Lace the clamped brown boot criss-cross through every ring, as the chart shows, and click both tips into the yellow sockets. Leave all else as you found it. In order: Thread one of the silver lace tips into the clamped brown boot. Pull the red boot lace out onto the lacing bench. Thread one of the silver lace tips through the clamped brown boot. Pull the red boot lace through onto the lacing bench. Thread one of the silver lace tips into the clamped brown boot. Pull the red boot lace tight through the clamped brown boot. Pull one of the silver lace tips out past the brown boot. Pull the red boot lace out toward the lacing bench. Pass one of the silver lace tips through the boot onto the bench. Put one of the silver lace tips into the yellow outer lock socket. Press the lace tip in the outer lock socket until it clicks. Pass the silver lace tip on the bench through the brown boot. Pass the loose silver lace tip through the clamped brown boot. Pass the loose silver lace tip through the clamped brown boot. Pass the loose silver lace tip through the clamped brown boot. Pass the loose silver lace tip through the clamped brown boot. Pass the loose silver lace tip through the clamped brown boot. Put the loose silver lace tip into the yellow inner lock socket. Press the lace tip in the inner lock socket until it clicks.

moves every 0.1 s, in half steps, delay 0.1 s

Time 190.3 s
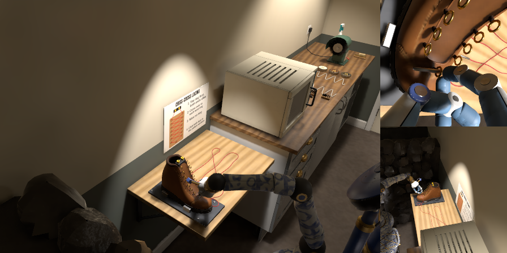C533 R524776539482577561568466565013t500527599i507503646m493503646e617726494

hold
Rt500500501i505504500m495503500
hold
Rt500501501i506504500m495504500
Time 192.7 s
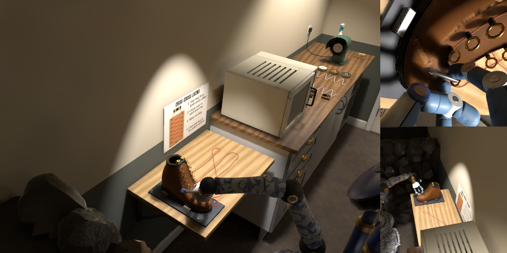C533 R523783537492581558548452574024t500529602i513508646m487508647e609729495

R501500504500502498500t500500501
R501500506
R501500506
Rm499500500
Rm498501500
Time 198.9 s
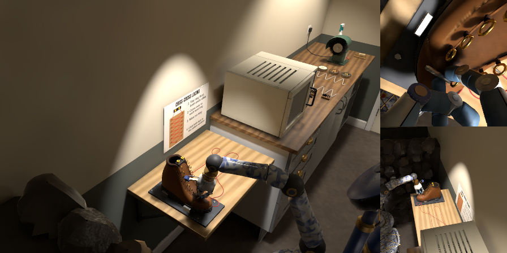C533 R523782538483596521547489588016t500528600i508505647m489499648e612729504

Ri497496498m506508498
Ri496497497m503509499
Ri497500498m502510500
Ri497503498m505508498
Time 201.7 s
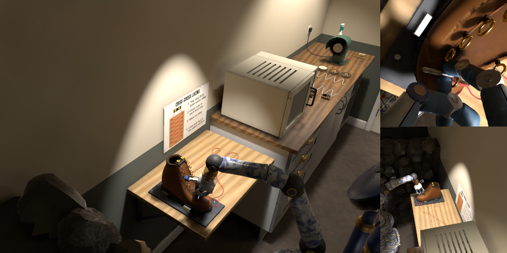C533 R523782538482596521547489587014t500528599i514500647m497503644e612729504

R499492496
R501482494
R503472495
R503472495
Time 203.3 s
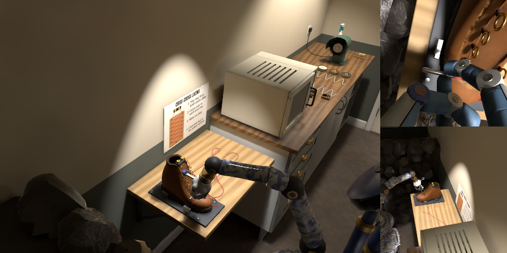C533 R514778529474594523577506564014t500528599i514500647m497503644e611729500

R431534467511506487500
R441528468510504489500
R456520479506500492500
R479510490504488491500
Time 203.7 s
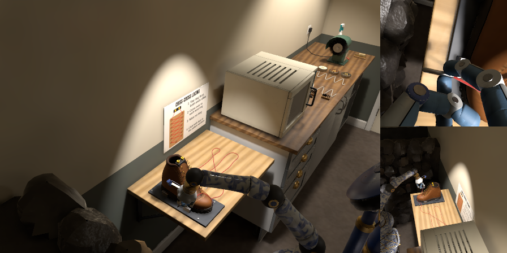C533 R501784523482594530579495561014t500528599i514500647m497503644e593740499

R493504497502474489500
R504496501501456485500
R507494504499440480500
R508494506498424474500
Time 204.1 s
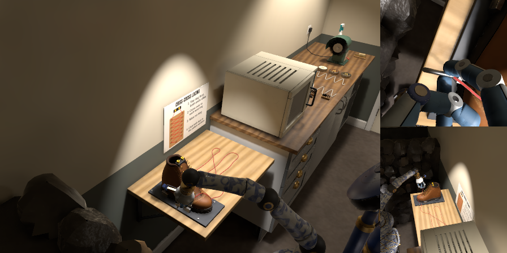C533 R500785522484595528562488577014t500528599i514500647m497503644e588745499

R510494508497412470500
R512494507496406472500
R512494507497402476500
R510494508495400481500
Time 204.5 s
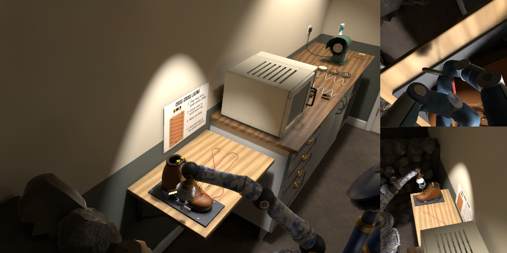C533 R502783523488598517502483598014t500528599i514500647m497503644e586748503

R510494508496400484500
R510494508499400488500
R510492508504398489500
R508494506513398485500
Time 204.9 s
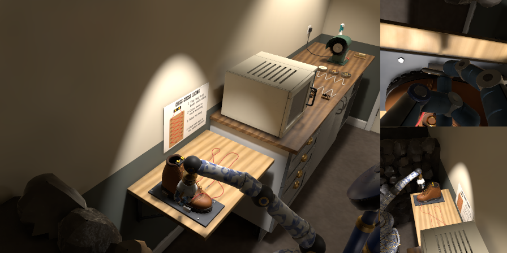C533 R504782524489599509435486574014t500528599i514500647m497503644e586749508

R504494507523402482500
R501494506532404478500
R502494508535406473500
R504496507534406469500
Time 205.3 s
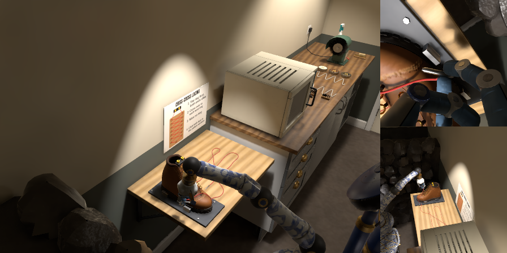C533 R505781526493598520401490512014t500528599i514500647m497503644e584750507

R506496509528408469500
R513498513519414477500e544456514
R522502515510420489500e581430532
R527502512504430501500
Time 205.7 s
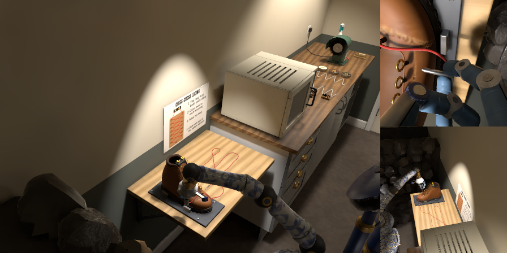C533 R507781529492594533414510450014t500528599i514500647m497503644e587747505

R524504507502444508500
R517502504500462508500
R511502504501476506500
hold
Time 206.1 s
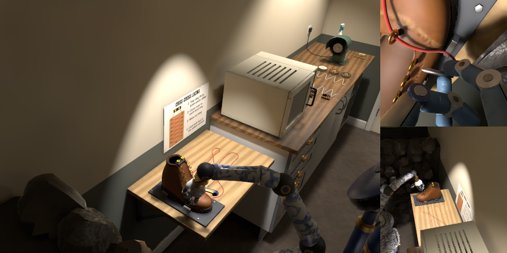C533 R511781530476593530437509423014t500528599i514500647m497503644e605734510

R502500501
hold
hold
hold
R500500502498498500500
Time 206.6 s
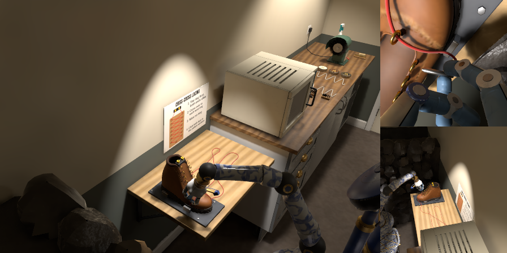C533 R511781531475592529439509421014t500528599i514500647m497503644e607733510

R503498505492496502500
R504498509491496504500
R505498511491496504500
R504498509493496504500
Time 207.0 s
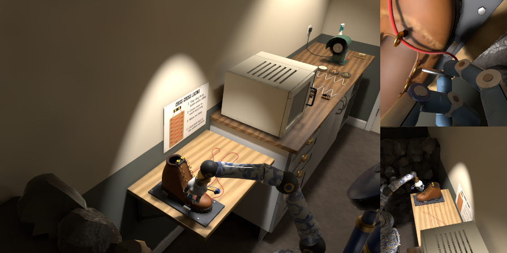C533 R511781532473593525441504420014t500528599i514500647m497503644e609732511

R507498511
R507498511
R506498509
R506496509
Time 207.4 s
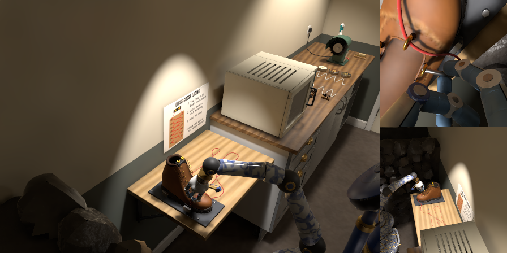C533 R512781534471593522442501419014t500528599i514500647m497503644e611731512

R505496511
R505498511
R505498511
R506496509
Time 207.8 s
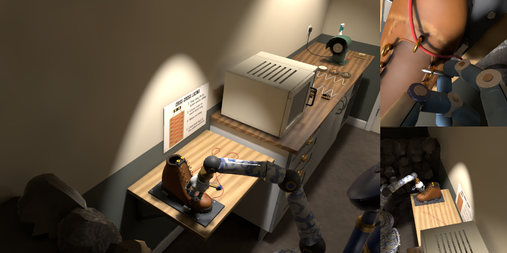C533 R513781536471593522442501419014t500528599i514500647m497503644e611731513

R506498509
R504498507
hold
hold
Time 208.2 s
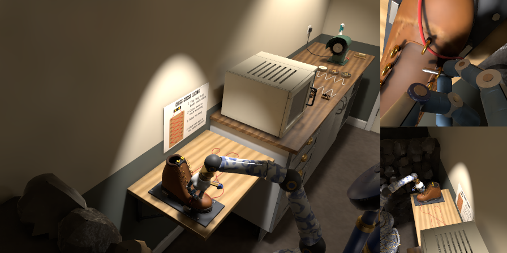C533 R514780538471593522442501419015t500528599i514500647m497503644e612731513

hold
hold
Rt500500501i497510499m494503500
Rt500500502i499511500m495503500
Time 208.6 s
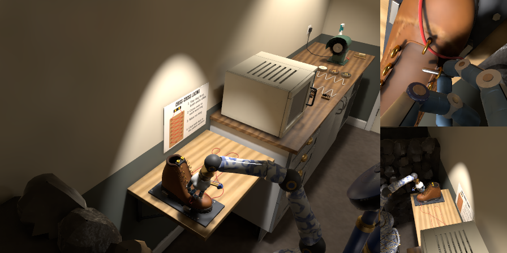C533 R514780538471593522442501419015t500528599i514500647m497503644e612731513

Ri500511500m495503500
Rt500500498i499510499m495504500
Ri499502500m493505502
Ri499496500m493504503
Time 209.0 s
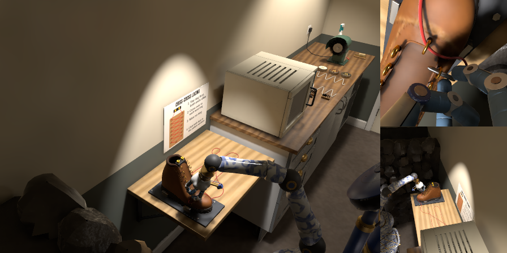C533 R514780538471593522442501419023t500528600i512514646m490507644e612731513

Ri500493500m496501502
hold
Rt500500501
Rt500500502
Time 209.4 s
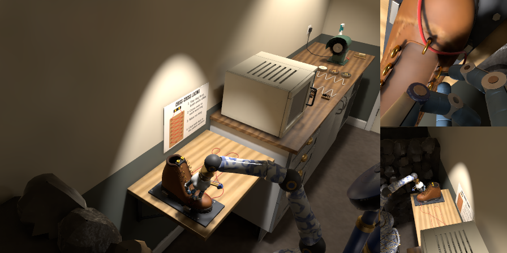C533 R514780538471593522442501419024t500528599i512508646m485509647e612731513

Ri500499500
Rt500500502
R502500500t500500502
R503500497t500501502
R507498496
R509490494
R508484492501502498500
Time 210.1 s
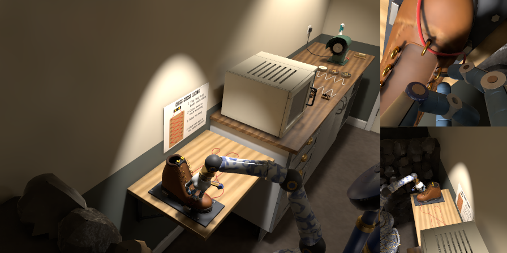C533 R515780537471593522442501419024t500528602i512507646m485509647e613730513

R499488486506504492500
R492496483514508489500
R487502478521510485500
R486502475525512482500
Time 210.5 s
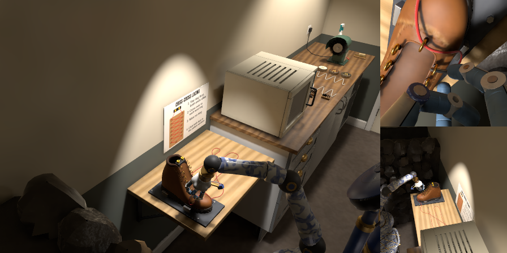C533 R515778535476593527440507421024t500529602i512507646m485509647e610731511

R487502478521510485500
R491500486516506490500
hold
hold
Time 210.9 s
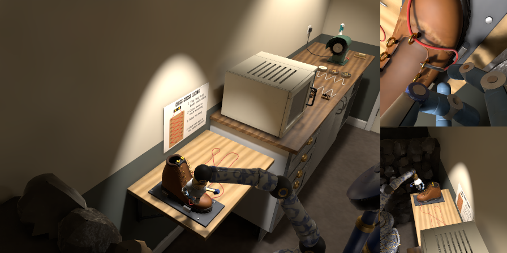C533 R513778531488590541436525427024t500529602i512507646m485509647e601735507

R502500500500502500500
hold
R500500500
Ri494497499m505497500
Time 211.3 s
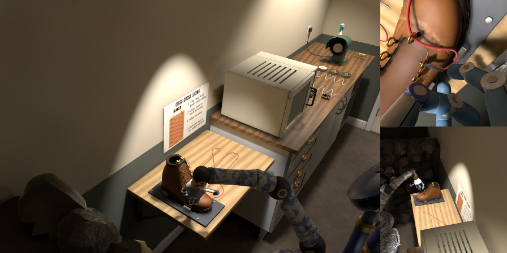C533 R513778531488590542436526428024t500529602i512507646m485509647e601736506

hold
Ri494496499m505496500
Rm507496498
hold
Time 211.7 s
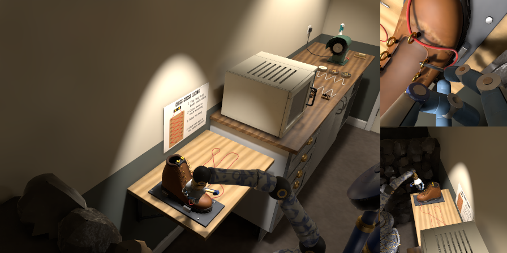C533 R513778531488590542436526428017t500529602i507504646m489507647e600736506

hold
Ri499500500
Rt500499498
Rt500499499
Rt500499499
Rt500499498
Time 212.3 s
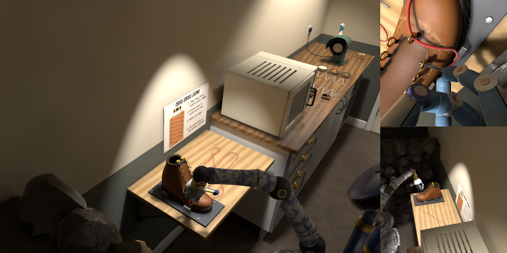C533 R513778531488590542436526428013t500528601i507503646m493504646e600736506

hold
Rt500500499
R498500500
R492506502t500501501
R485514506t500500502
R481522506502498500500
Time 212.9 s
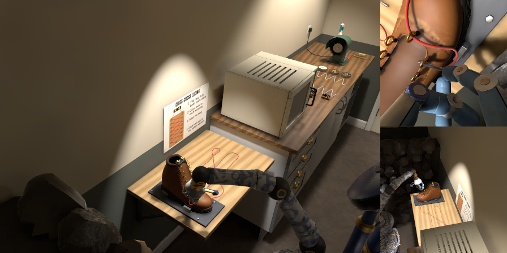C533 R512779531488590542436526428013t500528600i507503646m493504646e600736506

R481526508t500499499
R487526507t500499498
R491522506
R497512503t500500499
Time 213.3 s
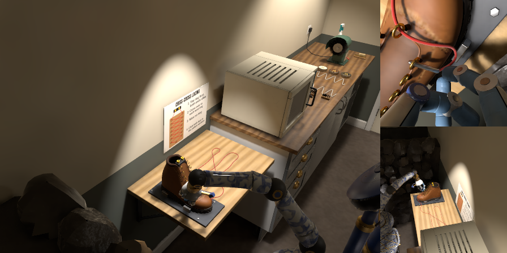C533 R509784533488590543436526428013t500527599i507503646m493504646e597739507

hold
R503498503
R506498507t500500501
R508496508t500501502
